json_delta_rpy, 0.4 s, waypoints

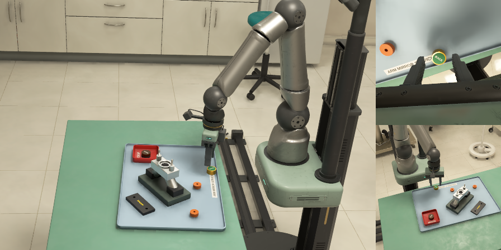R 347 130 60, 1 0 -100, -32 -95 0, 48. Camera 662 1833 1106, -12 -87 -47, -99 10 6

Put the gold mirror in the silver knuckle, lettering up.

{"arm": {"position": {"x": -0.2, "y": 0.3, "z": -32.2}, "rotation": {"roll": 0.0, "pitch": 0.0, "yaw": -0.1}}}
